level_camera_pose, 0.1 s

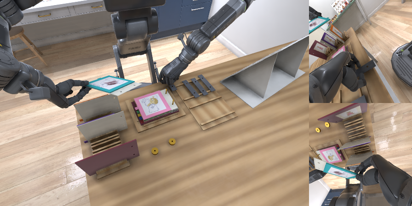R -219 365 354, 49 35 80, -19 94 -29, 0, tips 16 38 125, 27 50 125, 7 55 125, -10 43 56, -22 41 51. L 67 547 552, 0 100 0, 92 0 39, 10, tips 18 -29 107, 18 -63 108, 6 -44 68, -10 -40 60, -21 -39 55. Base. Camera 556, 0 79 62, 100 0 0
R445591338549535580481594471000t500500500i500500500m500500500r500500500l500500500 L517637388500600500592500539010t500500500i500500500m500500500r500500500l500500500 B500500500

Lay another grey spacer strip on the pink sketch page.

Rt504530486i491486493m499491495 L517636388500600500592500539000t500498498i500504498m500500497r500500499l500499498
